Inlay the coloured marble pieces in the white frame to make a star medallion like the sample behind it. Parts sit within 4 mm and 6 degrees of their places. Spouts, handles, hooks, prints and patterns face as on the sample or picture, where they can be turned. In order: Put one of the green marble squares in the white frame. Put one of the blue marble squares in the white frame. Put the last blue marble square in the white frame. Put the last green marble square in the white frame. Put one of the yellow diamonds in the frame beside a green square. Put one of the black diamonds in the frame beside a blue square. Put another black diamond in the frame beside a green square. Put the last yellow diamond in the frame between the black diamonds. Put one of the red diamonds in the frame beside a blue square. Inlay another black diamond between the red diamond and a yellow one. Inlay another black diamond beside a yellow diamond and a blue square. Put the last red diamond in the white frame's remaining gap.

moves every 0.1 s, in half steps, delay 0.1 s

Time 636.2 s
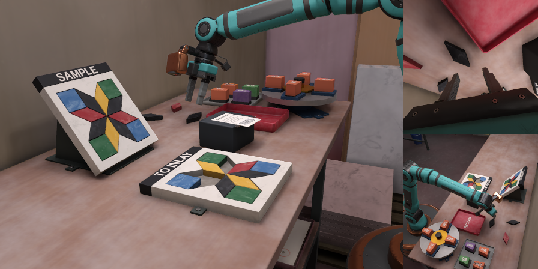C520 R492575544473594479560499420054

R504530519
R503516508
hold
R503500500500498500500
hold
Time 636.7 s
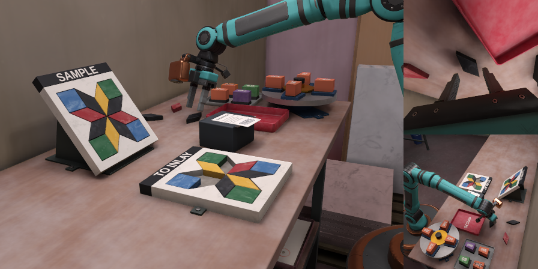C520 R493582550472594479561500420054

hold
hold
R500504500
R499510498
R498518497
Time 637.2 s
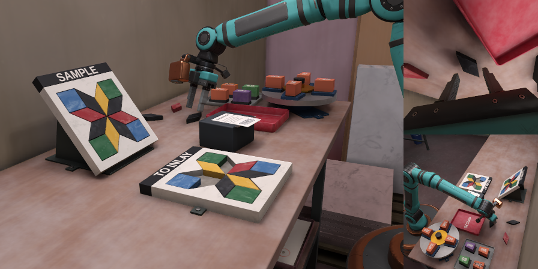C520 R492582550473594479561500421054

R497522495500500500494
R498520497
R500516497
R502508499
hold
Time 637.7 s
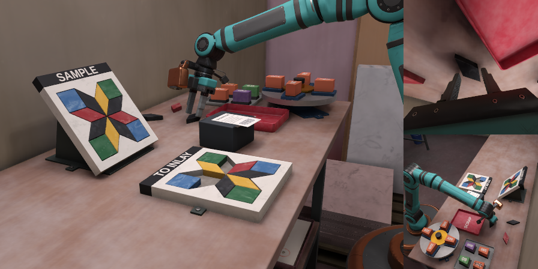C520 R492587549473594479561500421048

hold
R503498500500500500481
hold
hold
hold
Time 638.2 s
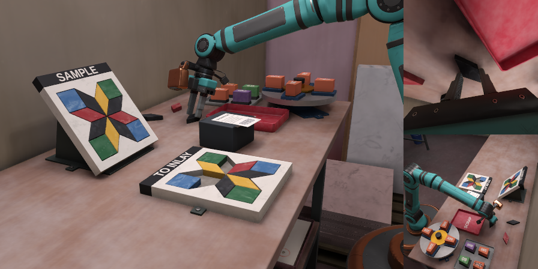C520 R492587549473594479561500421038

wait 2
R498488494
R495480486
R486470466501496502500
R475464444501494502500
R465462415500490500500
R459462392500490500500
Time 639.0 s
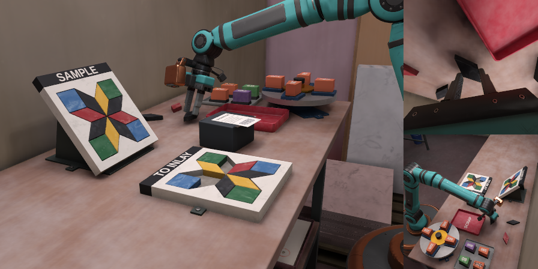C520 R489583543473594479563501422038

R458466378498488501500
R463468370498486501500
R470474367498486501500
R480476363498484501500
R490480360498484501500
